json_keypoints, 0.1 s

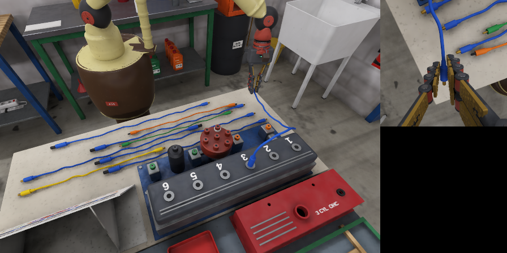R 229 700 87, 19 2 -98, 4 -100 -1, 12. Base. Camera 949 444 659, -65 -3 -76, -2 100 -2
{"arm": {"points": [205.9, 697.8, 204.2, 228.7, 716.6, 86.8, 229.8, 684.2, 86.3]}, "base": [0.0, 0.0, 0.000]}

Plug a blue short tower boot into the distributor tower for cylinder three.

{"arm": {"points": [221.8, 673.2, 224.4, 270.6, 686.1, 115.0, 271.3, 666.1, 114.8]}, "base": [0.2, 0.0, 0.000]}
